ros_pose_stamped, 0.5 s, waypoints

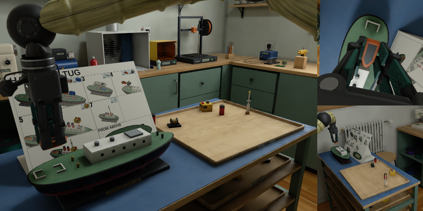R 847 14 165, -1 -1 -100, 94 -35 -1, 25. Camera 363 333 407, 50 -80 -31, -85 -53 -1
pose: {position: {x: 0.8468, y: 0.0139, z: 0.1646}, orientation: {x: -0.822, y: -0.569, z: 0.007, w: 0.000}}
gripper: {position: 0.0251}

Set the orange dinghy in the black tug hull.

pose: {position: {x: 0.8489, y: 0.0356, z: 0.1199}, orientation: {x: -0.827, y: -0.562, z: 0.000, w: 0.002}}
gripper: {position: 0.0000}
